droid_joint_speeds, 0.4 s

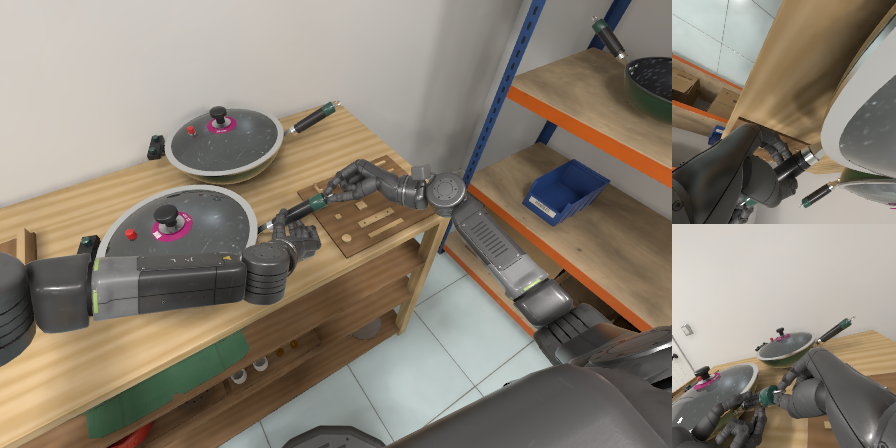R joints 12 36 -8 94 95 -42 1, 511 -204 152, 15 88 -46, 97 -3 25, 0, tips 15 41 125, 16 58 126, 6 43 74, -10 40 66, -21 39 60. L joints 75 8 -112 92 8 -50 -53, 520 -110 106, 97 -25 -2, 13 44 89, 24, tips 15 -27 124, 24 -66 125, 7 -65 125, -10 -43 55, -22 -42 51. Torso joints 385. Base. Head -22 50. Camera 63 -31 632, 60 -24 -77, -38 -93 0

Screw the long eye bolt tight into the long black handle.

[0.12, -0.08, 0.06, 0.36, -1.35, -0.72, 2.31, 1.00, 0.002, 0.017, -0.005, 0.002, -0.016, -0.005, 0.000, 0.000, -0.011, 0.000, 0.000, -0.011, 0.003, 0.003, -0.011, 0.00, 0.00, 0.00, 0.01, 0.00, 0.00, 0.00, 0.90, 0.000, 0.000, 0.000, 0.000, 0.000, 0.000, 0.000, 0.000, 0.000, 0.000, 0.000, 0.000, 0.000, 0.000, 0.000, -0.001, 0.000, 0.000, 0.000, 0.00, 0.00]
